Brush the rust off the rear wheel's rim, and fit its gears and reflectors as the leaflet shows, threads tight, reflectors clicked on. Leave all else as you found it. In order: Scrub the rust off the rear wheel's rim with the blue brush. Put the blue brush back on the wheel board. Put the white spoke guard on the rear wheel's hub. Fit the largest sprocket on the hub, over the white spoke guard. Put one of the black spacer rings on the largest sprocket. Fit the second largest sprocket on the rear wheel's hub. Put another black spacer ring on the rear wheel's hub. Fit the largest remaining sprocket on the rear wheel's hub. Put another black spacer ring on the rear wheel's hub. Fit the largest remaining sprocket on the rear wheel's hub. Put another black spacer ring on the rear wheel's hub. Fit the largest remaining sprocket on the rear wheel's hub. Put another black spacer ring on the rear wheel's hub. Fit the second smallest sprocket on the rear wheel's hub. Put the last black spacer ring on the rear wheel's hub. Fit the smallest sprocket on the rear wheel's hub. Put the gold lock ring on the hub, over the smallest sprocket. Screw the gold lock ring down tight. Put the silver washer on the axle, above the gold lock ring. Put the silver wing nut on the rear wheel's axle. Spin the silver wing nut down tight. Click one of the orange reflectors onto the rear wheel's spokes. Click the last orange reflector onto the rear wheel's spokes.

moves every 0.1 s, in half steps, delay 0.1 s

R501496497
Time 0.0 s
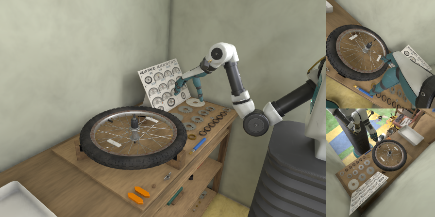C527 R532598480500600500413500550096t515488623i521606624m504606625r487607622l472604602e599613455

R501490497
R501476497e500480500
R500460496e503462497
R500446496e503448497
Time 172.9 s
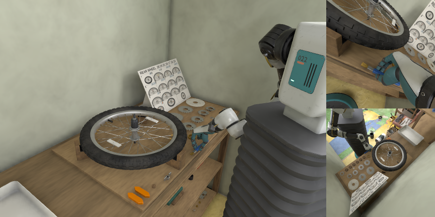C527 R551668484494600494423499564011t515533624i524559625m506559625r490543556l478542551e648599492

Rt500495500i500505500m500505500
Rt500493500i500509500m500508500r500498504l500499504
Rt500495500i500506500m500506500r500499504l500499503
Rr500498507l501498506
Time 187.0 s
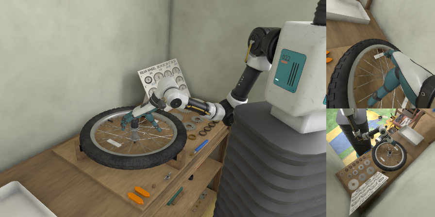C527 R483634463501600500400501504096t515469612i521624612m504625613r487625609l471621588e579616479

hold
hold
hold
R510498517504506497500
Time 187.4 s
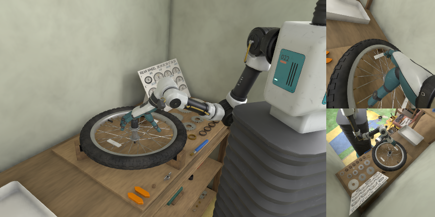C527 R483633463500600500400500504096t515469612i521624612m504625613r487625609l471621588e579616479

R521500539505514495500
R535500564509522493500
R543500579513528490500
R548498586515532490500
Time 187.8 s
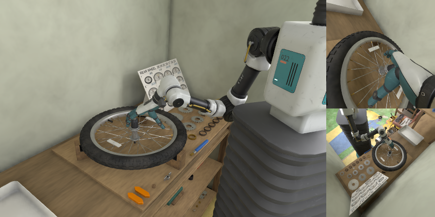C527 R490634475506600506402505519096t515469612i521624612m504625613r487625609l471621588e582613491

R548498586515534490500
R546498587515538492500r497503499
R539498583516538496500r499501500
R537498580516536498500
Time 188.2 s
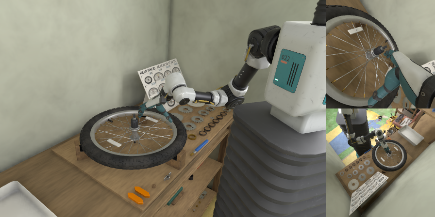C527 R500634494513598513410506544096t515469612i521624612m504625613r489626609l471621588e587605508

R536496574516536500500
R534496570516536502500
R532498570517534506500
R528500573517534508500
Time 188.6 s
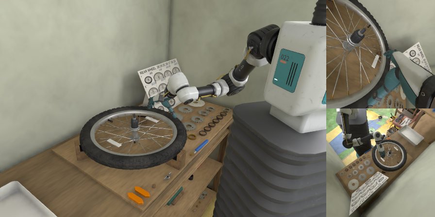C527 R507634510515597520424498566096t515469612i521624612m504625613r488626609l471621588e590593522

R526504575517534510500
R522506576518534512500
R521510580518532512500
R521514584516532514500
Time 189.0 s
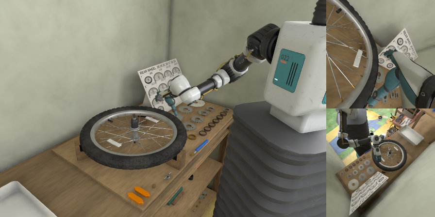C527 R512636527514595528443484581096t515469612i521624612m504625613r488626609l471621588e590581531

R522518590516532516500
R525522596514530516500
R525528597512528515500
R527530597510526513500
